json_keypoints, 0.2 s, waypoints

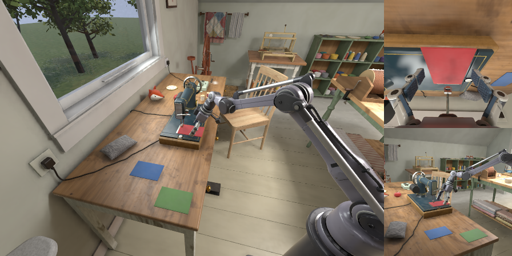R 691 42 68, 31 30 -90, -70 71 -1, 101. Camera 74 434 640, 67 -42 -61, -53 -85 0
{"arm": {"points": [653.6, 5.8, 176.6, 733.8, -1.1, 68.9, 648.2, 85.1, 68.1]}}

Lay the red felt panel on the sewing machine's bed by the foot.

{"arm": {"points": [653.6, 5.1, 176.9, 734.0, -1.8, 69.0, 647.5, 84.8, 68.4]}}
